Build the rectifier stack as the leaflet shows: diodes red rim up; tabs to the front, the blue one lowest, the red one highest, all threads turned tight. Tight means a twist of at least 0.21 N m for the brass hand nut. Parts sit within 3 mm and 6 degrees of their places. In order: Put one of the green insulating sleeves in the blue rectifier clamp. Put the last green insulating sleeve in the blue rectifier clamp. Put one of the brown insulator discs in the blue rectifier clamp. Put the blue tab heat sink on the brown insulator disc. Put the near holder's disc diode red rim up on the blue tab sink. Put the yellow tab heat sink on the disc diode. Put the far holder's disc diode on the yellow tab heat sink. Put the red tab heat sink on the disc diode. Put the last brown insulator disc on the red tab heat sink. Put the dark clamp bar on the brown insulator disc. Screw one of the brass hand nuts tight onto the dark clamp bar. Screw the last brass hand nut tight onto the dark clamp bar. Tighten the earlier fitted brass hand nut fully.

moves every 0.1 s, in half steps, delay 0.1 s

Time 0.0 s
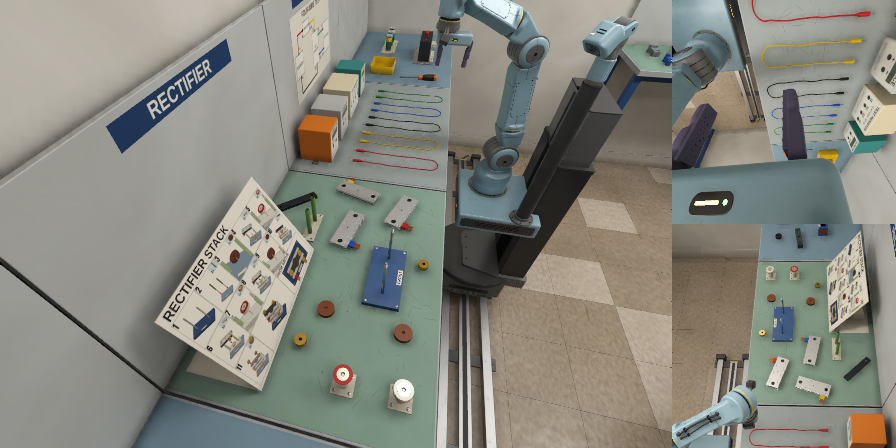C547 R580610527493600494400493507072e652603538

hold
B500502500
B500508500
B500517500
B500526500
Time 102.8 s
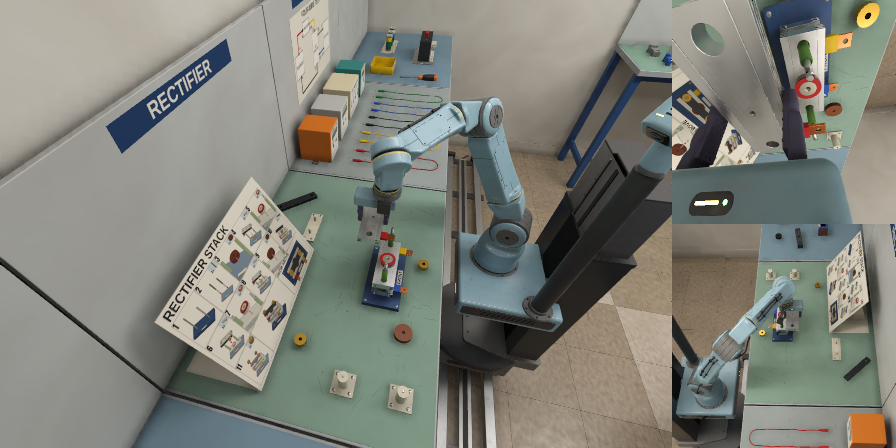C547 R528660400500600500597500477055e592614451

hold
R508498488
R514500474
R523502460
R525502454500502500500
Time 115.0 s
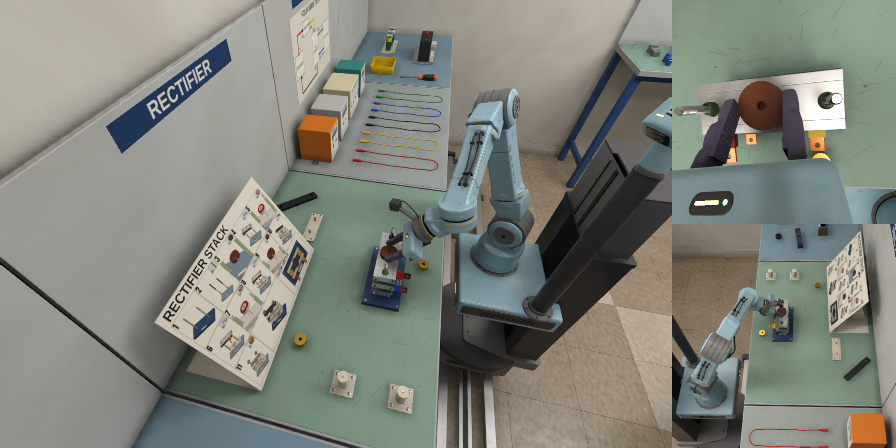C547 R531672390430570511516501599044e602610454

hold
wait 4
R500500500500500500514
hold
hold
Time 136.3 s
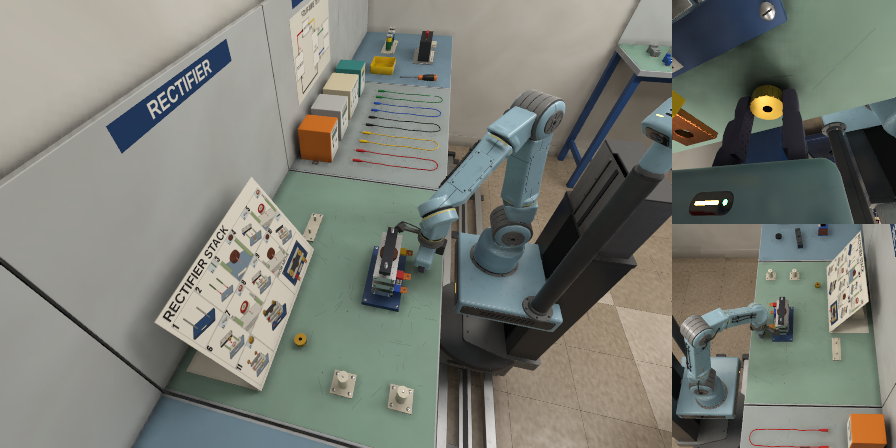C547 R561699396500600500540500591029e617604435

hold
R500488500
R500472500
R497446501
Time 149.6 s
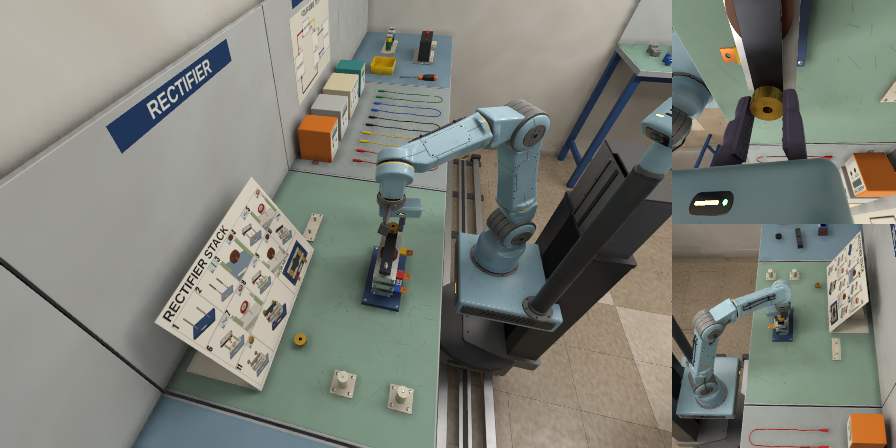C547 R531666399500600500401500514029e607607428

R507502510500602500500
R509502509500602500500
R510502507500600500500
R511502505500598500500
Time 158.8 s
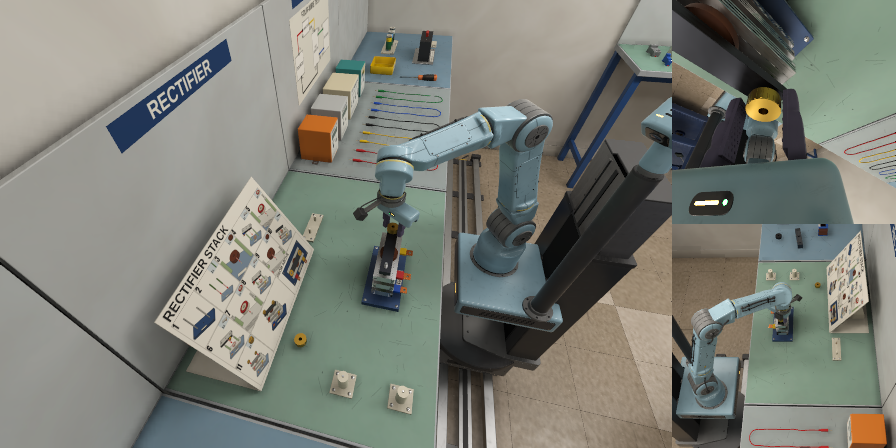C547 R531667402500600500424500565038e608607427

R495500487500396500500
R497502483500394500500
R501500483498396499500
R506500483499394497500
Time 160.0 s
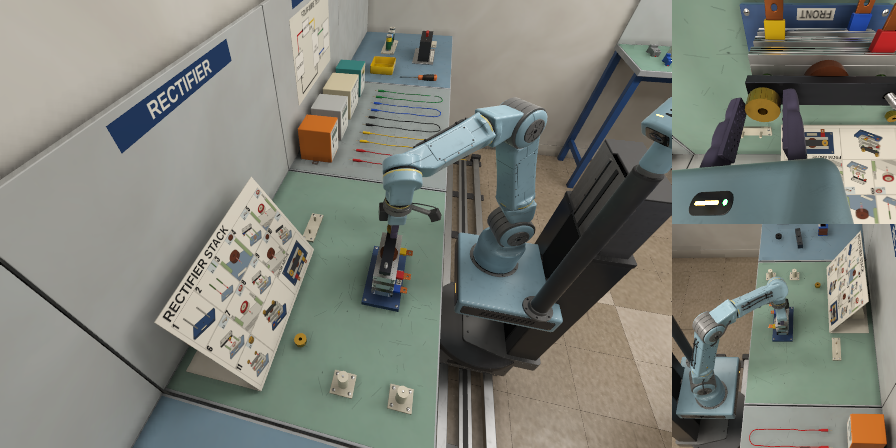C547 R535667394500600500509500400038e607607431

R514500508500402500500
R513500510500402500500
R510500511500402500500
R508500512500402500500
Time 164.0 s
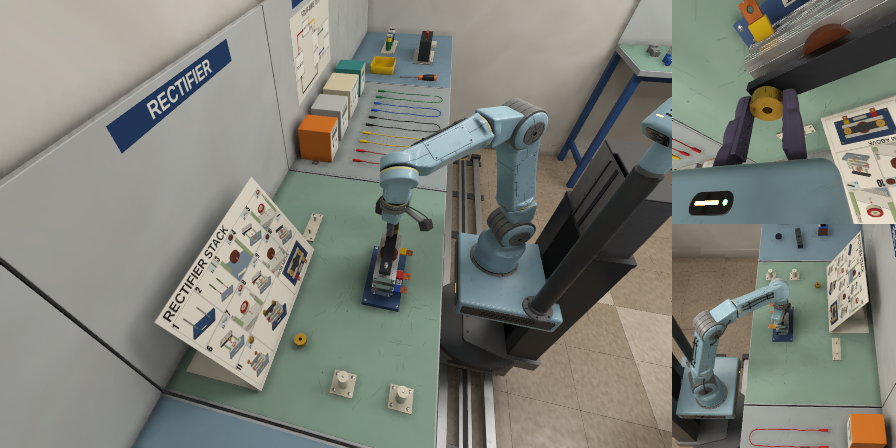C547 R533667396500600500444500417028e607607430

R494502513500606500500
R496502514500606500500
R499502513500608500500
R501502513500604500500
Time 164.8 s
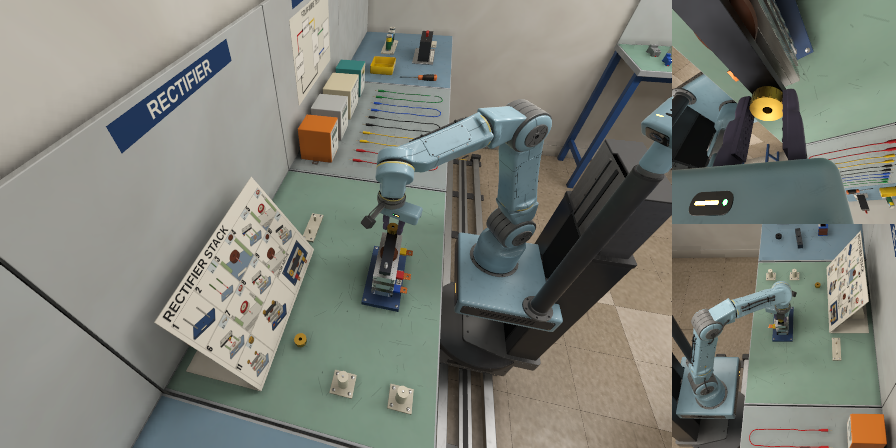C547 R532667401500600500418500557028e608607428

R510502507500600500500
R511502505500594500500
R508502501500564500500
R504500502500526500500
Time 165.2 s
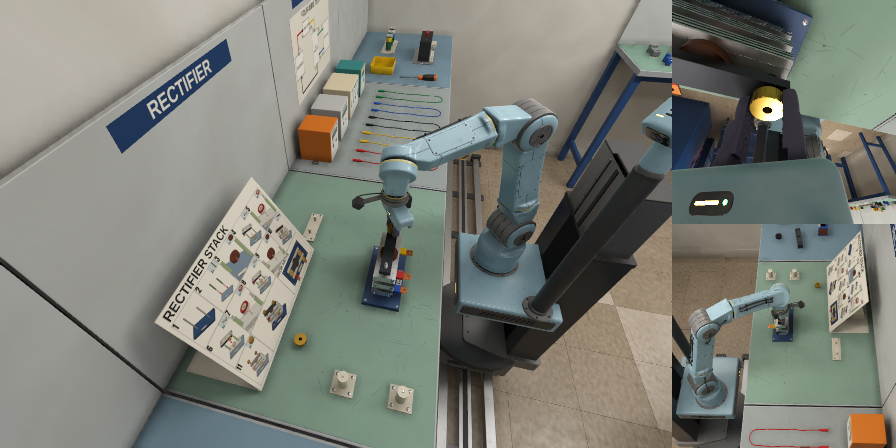C547 R534667402500600500478500598028e611606427

hold
R500500500
R500500500500500500510
R498500504500500500509
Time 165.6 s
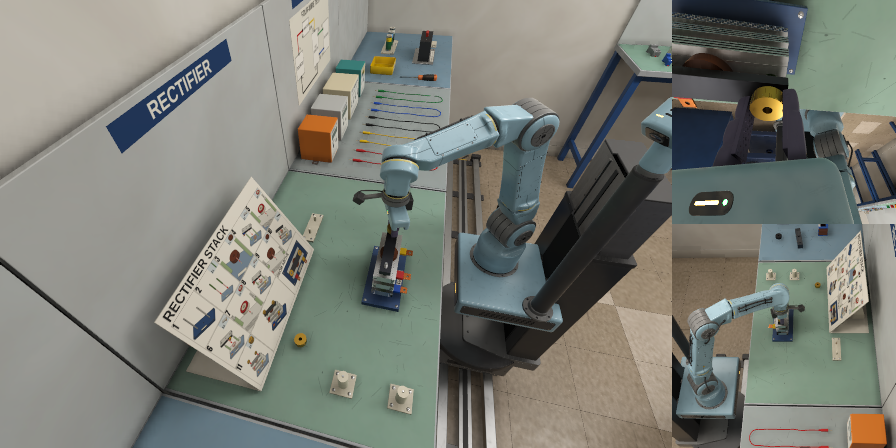C547 R534667402500600500490500599028e611606427

R499500508500496500500
R494500504500466500500
R488500497500426500500
R485502493500404500500
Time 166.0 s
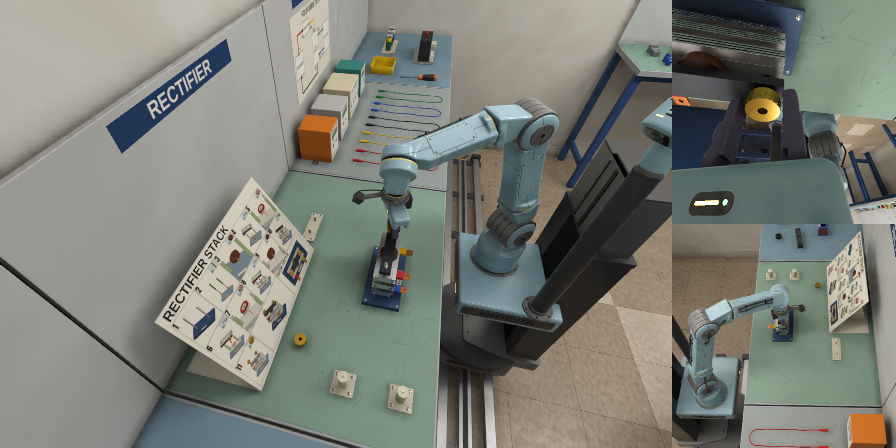C547 R534667403500600500479500598038e611606427

R486502492501400498500e481504507
R488500488501398498500
R491500487500396500500
R496500485500396500500
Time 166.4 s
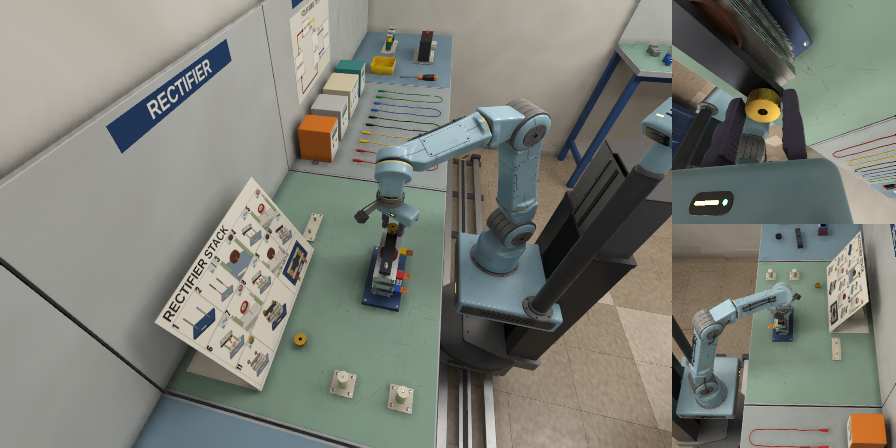C547 R531667402500600500419500558038e607607428

R497500483500396500500
R499500482498394499500
R503500484498394499500
R506500487500406500500
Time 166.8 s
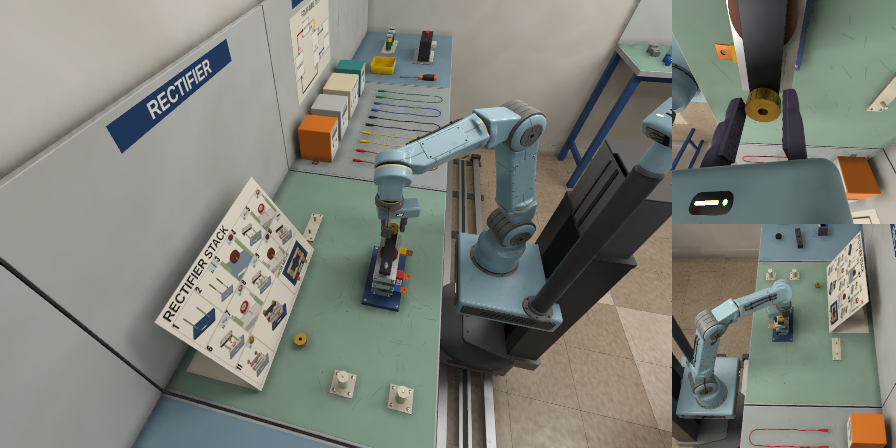C547 R530667398500600500402500482038e605608429

R507500494500442500500
R506500501500482500462
hold
R502500501
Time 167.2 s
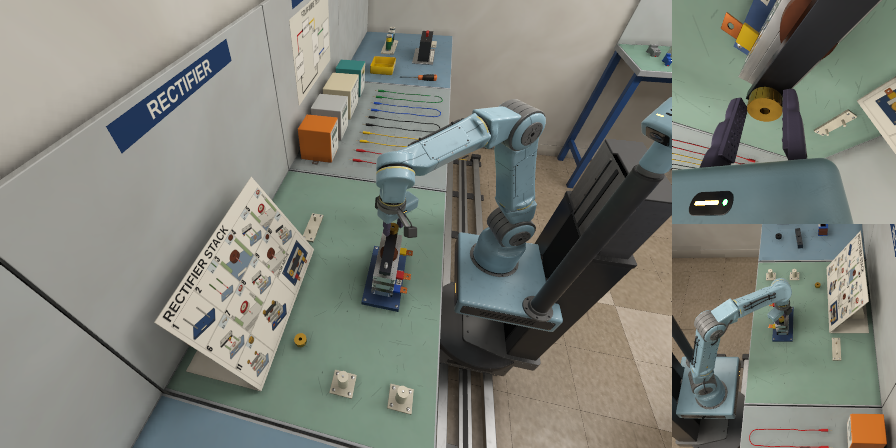C547 R531667397500600500419500441037e606608429

R500500500500500500500
hold
hold
R499500502500510500500
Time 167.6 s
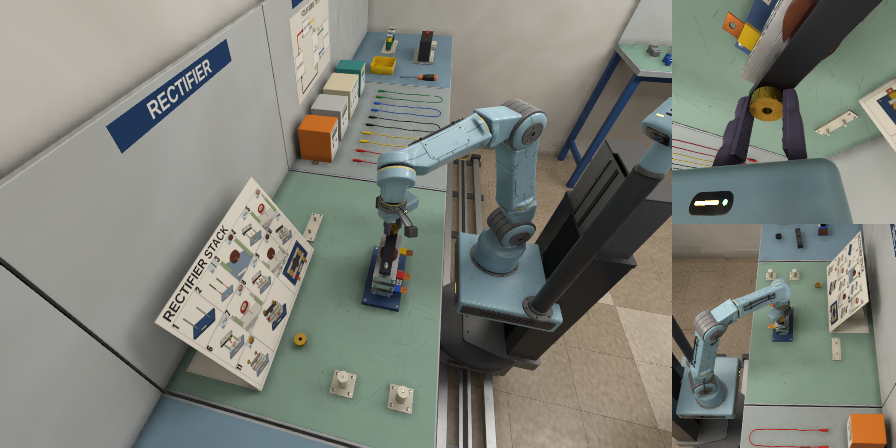C547 R532667397500600500419500441029e606607430

R498500505500546500500
R496500509500582500500
R497500512502598501500
R500500511502600501500
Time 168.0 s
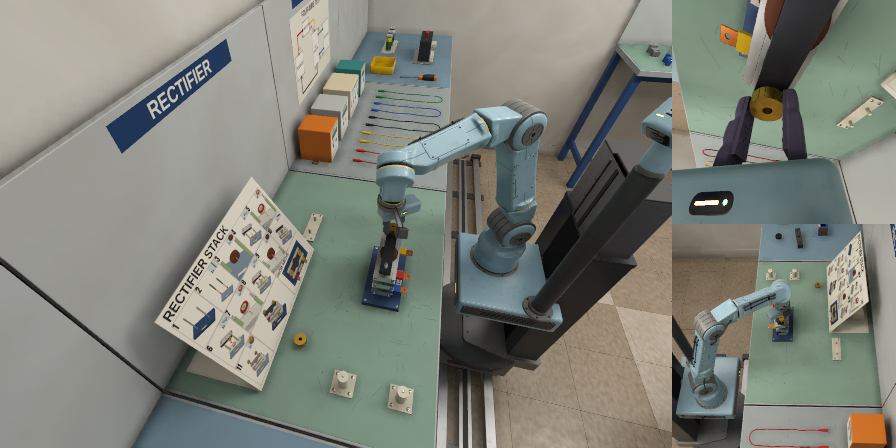C547 R531667398500600500405500470028e606607429

R501500512500600500500
R504500511500598500500
R507500510500600500500
R507500508500600500500
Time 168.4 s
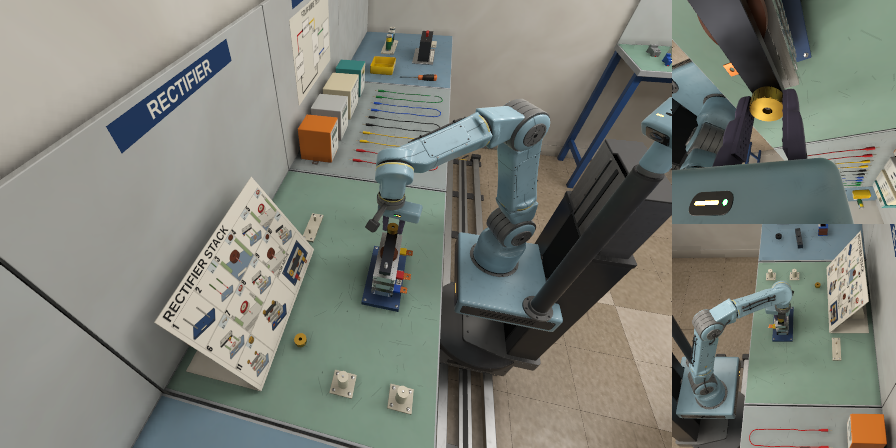C547 R531667401500600500410500543028e607607428

R510500507500600500500
R508500506502590501500
R505500502502554501500
hold
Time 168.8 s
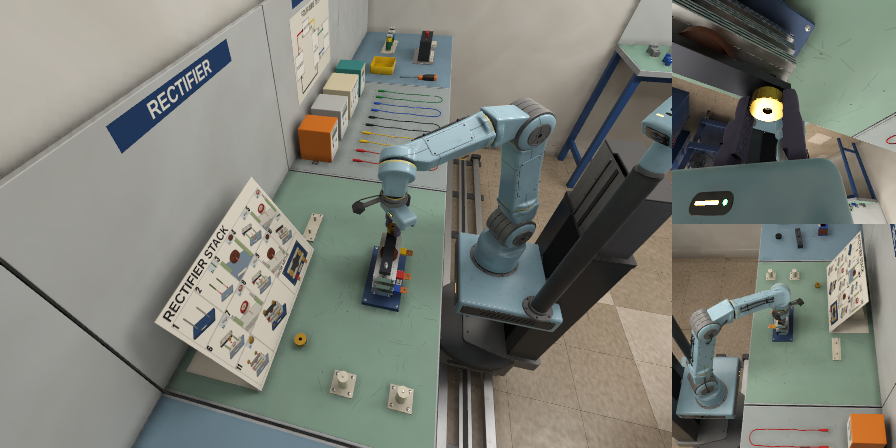C547 R533667402500600500461500592028e610606428

R500500500500504500500
hold
hold
R498500504500498500510
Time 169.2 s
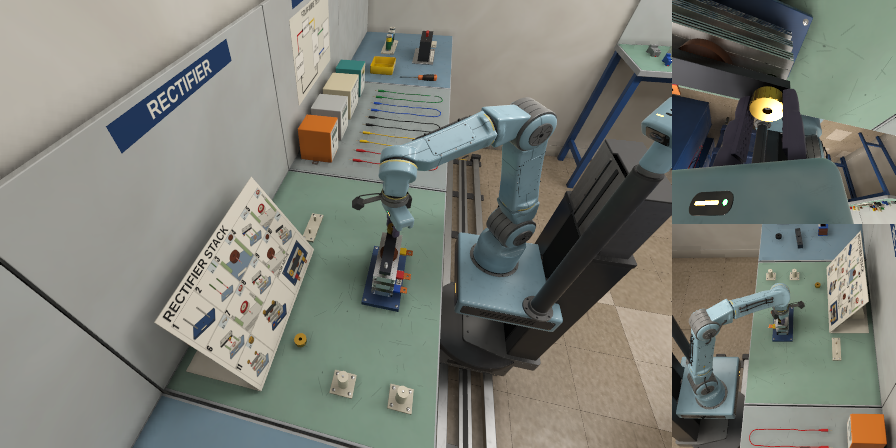C547 R534667402500600500469500595028e610606428

R497500507500498500509
hold
hold
hold
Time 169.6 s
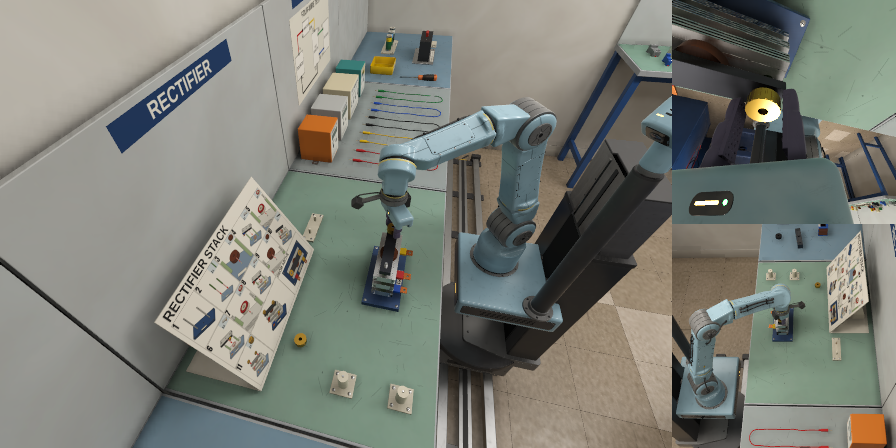C547 R533667403500600500469500595038e610606428

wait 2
R500492500
R500482500
R500466500
R500456500
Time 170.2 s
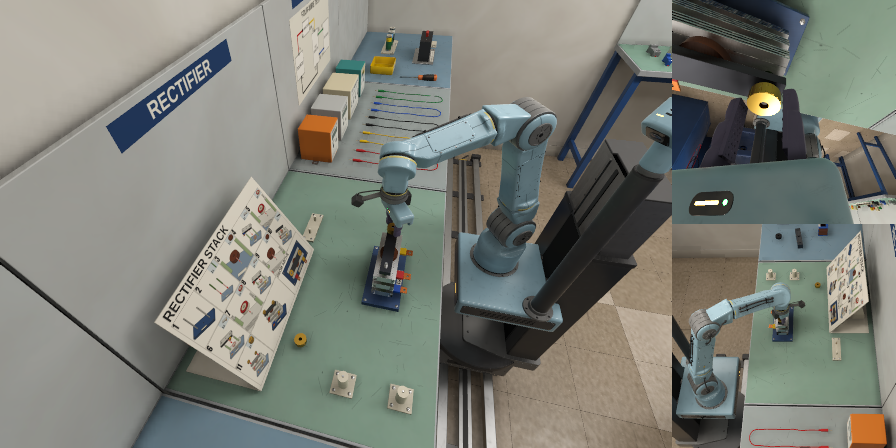C547 R533664403500600500469501595038e610606428

R500458500
R500468500
R500482500
hold
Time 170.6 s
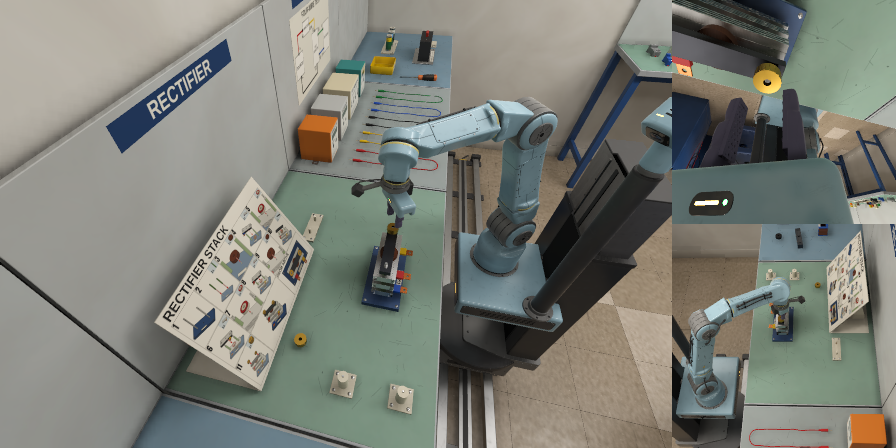C547 R533656403500600499469501595038e611606428

hold
hold
B500503500
B500512500
B500525500
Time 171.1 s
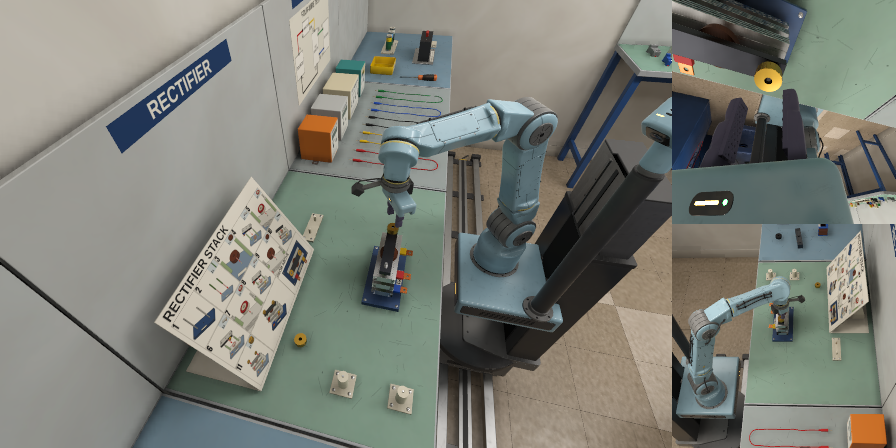C547 R533656403500600499469501595038e611606428

B500538501
B500549501
B501555501
R498500499 B501559501
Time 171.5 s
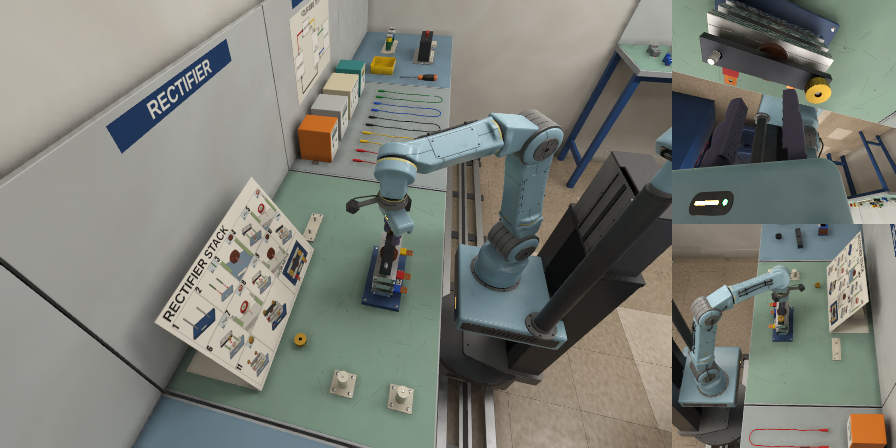C547 R529656385500600499468501595038e607606413

B500559501
B500557501
B500552501
B500543500
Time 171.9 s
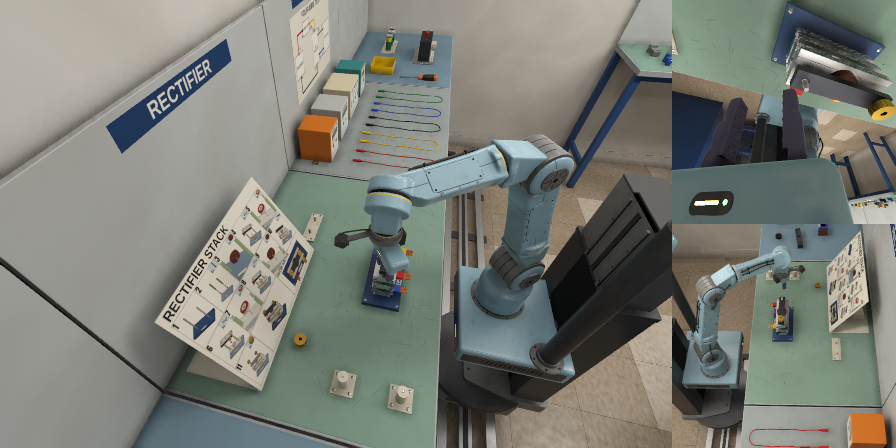C547 R523656360500600500468500595038e601606388

B501532500
B501519500
hold
hold
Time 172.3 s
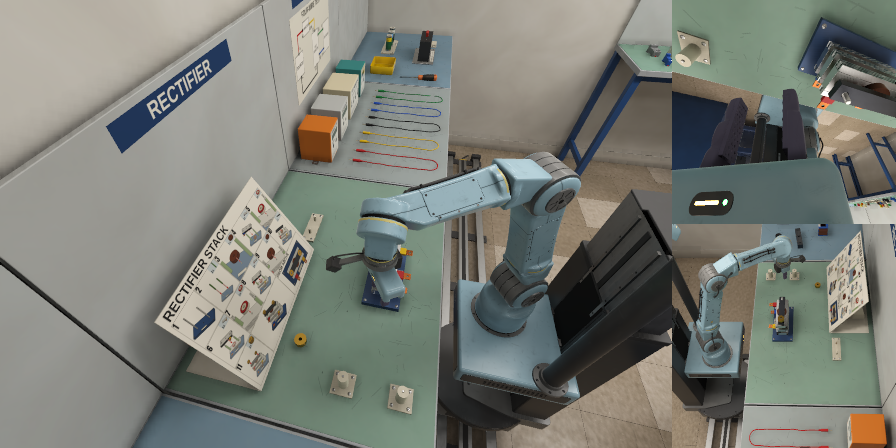C547 R520656347500600500468500595038e597606373

hold
hold
hold
R498500499500496500508
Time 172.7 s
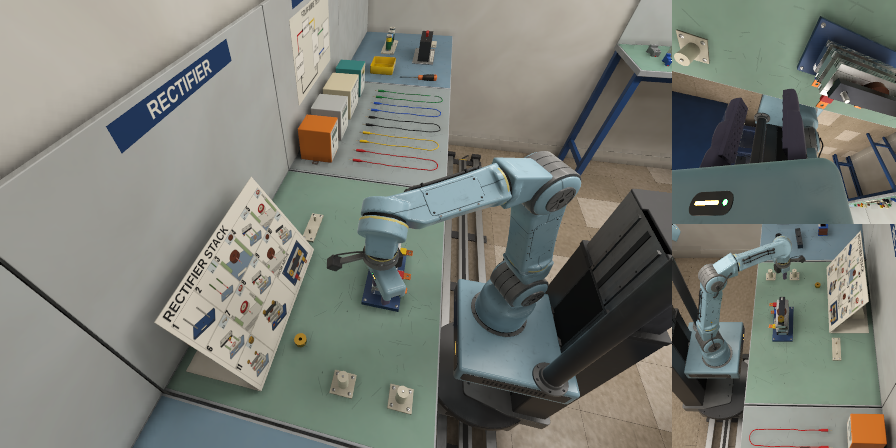C547 R520656348500600500468500595038e597606373

R492504499499476502500
R486510496498454504500
R478516495496428505500
R473518492495408506500
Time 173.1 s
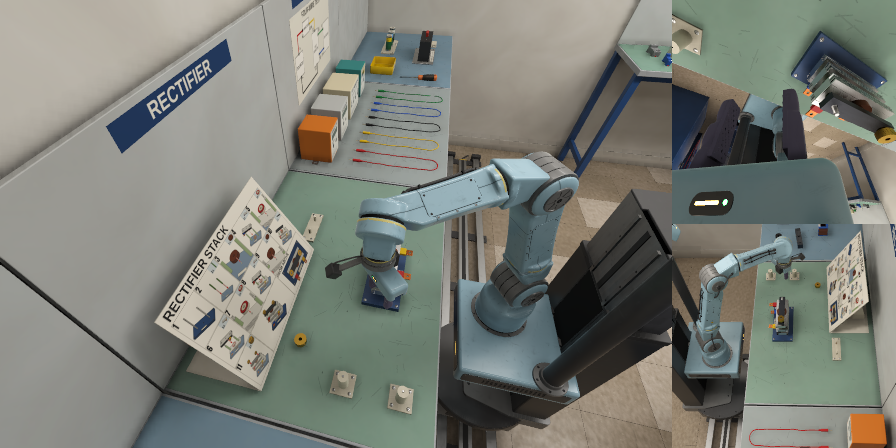C547 R518657348498600498446500584046e596606373

R471518491493402506500
R474518490492404503500
R473518492493404501500
R473518492493404501500
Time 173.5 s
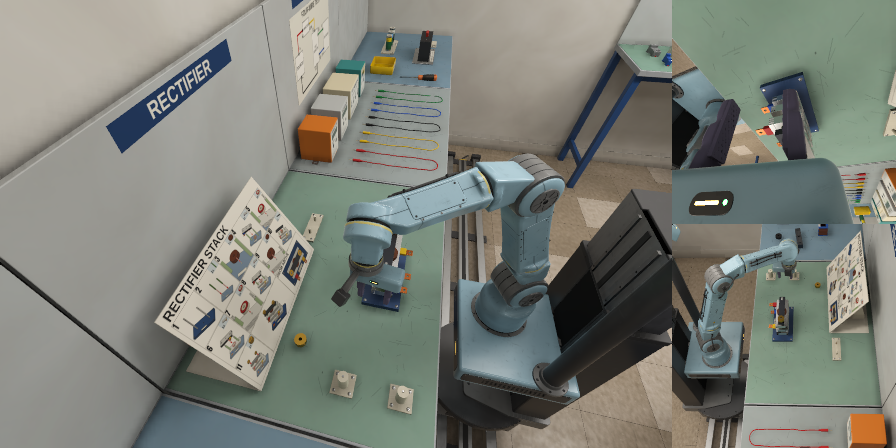C547 R512661346499600492403501526046e591608374

R475518493491404500500
R475518493492404499500
R476518494495404498500
R476520494495402496500
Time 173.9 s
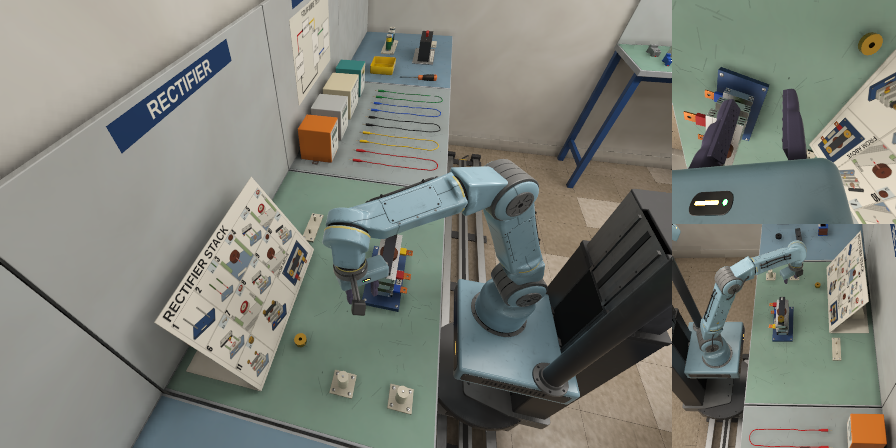C547 R506665344507599488410500456046e582612376

R476520494497404497500
R474518495497404497500
R476516496497404497500
R475520497499406497500e449534501
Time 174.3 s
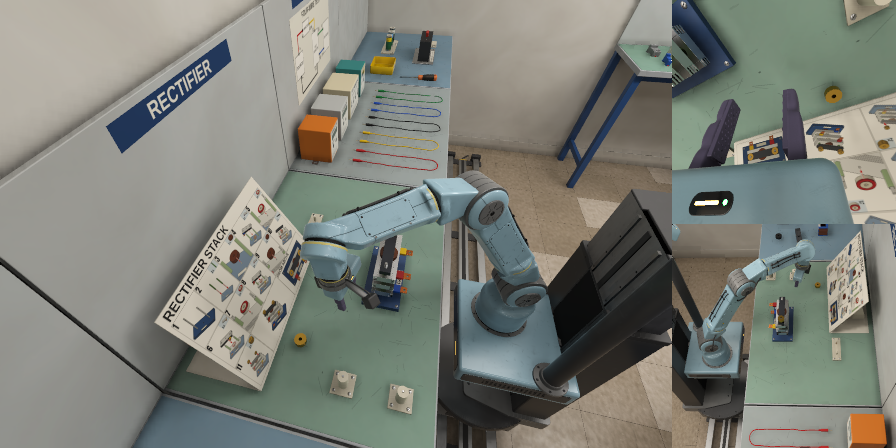C547 R500669343517598494464501407046e569618376

R476518496500406496500e452536498
R473518497501408494500
R473518497501408494500
R475518497502408495500
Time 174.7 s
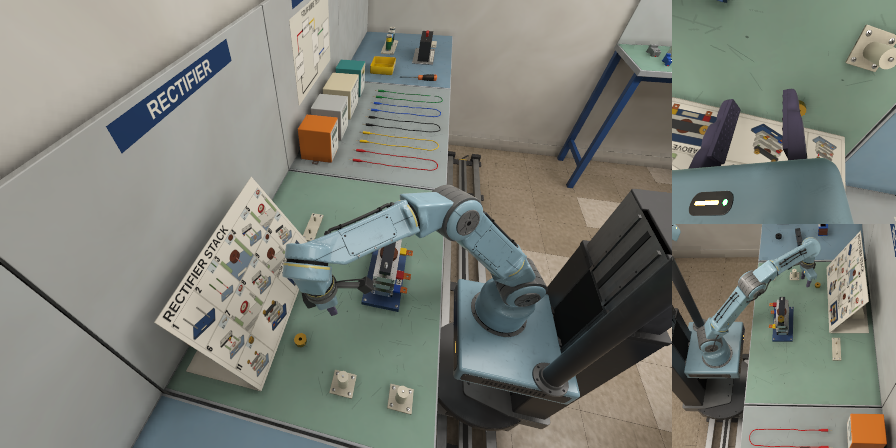C547 R495673342520598507532500405046e559626375

R473518497505406494500
R471516496508404493500
R468518499510398493500
R466518498511394494500
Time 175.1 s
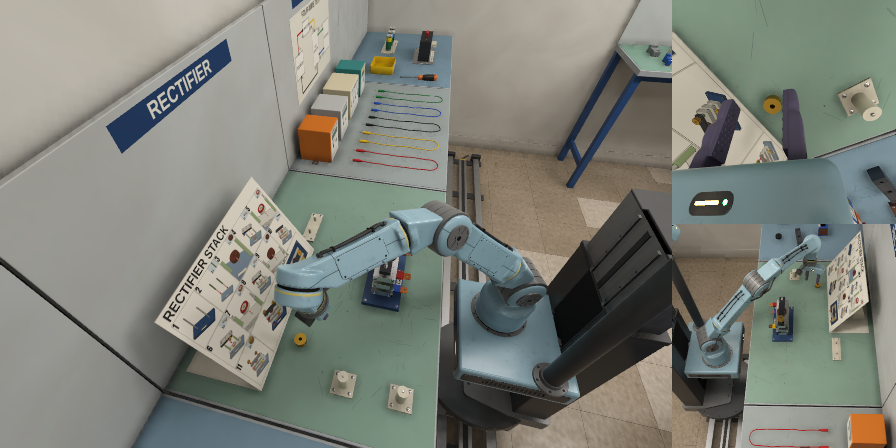C547 R489677342513596524587500450046e554632369

R464520497514392498500
R461520493515390500500e507492510
R463516494514398502500e507488523
R469514495511418505500e510486526
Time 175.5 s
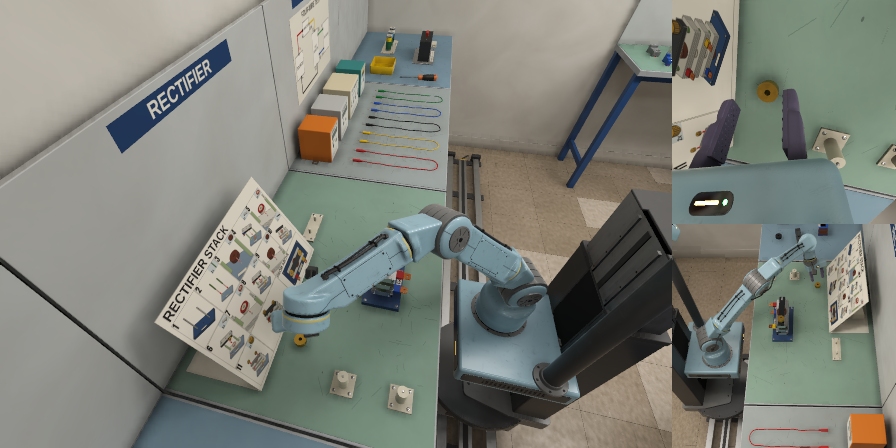C547 R480681341489592537596500529046e553633367

R482508496505446504500
R493504497501474503500
hold
R500500500500500500500
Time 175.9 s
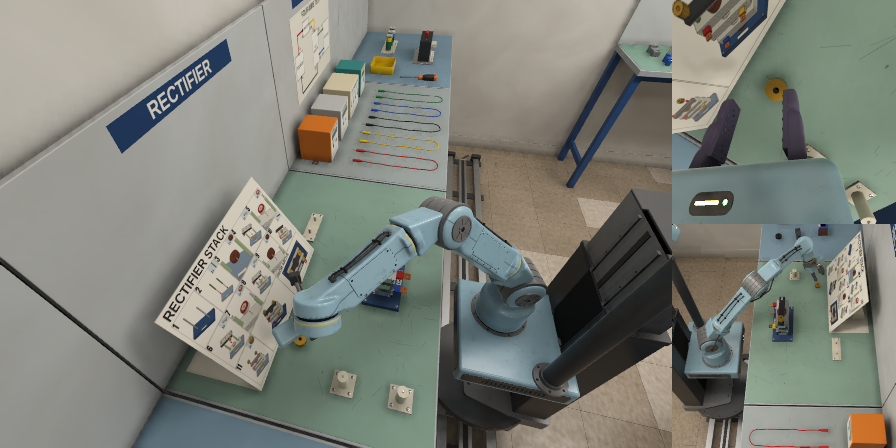C547 R477683340475591534581500559046e555630372

hold
hold
hold
R503514499487500490500
R504530500472500480500
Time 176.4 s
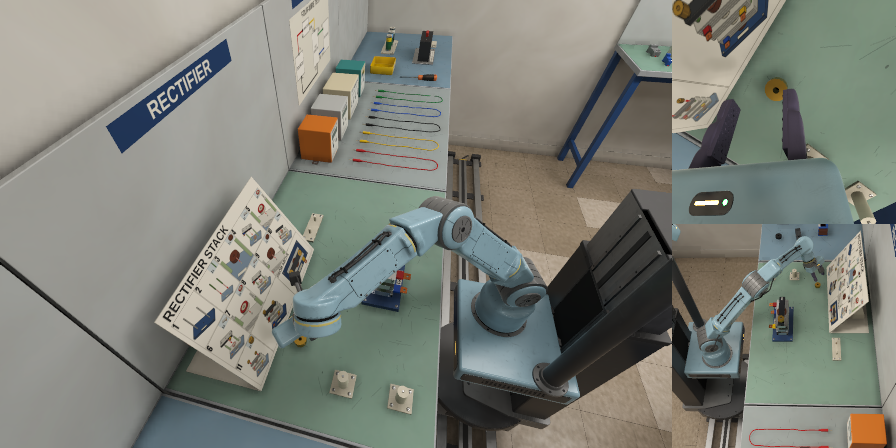C547 R477683340475591534581500559046e555630372

R504542502460500471500
R506546496458502468500
R503546497467502476500
R501540498480500486500
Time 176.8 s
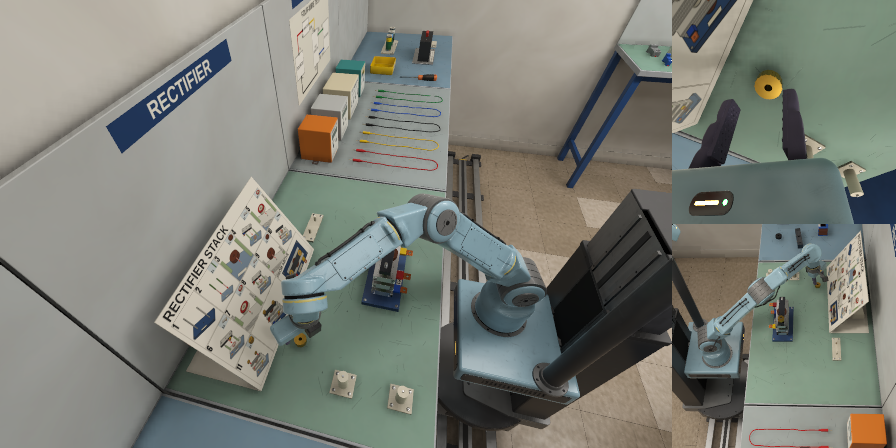C547 R478691340494599509581500559046e549635380

R500534496490500493500
R497530497
R497516497
R496504498500500500460
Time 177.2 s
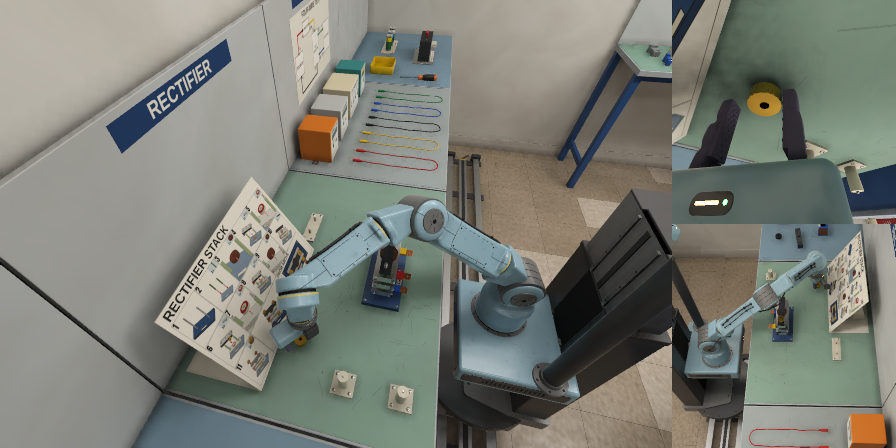C547 R478699339500600500581500559046e546639384

R496500498500500500460
R498500499500500500460
R500500500500500500466
hold
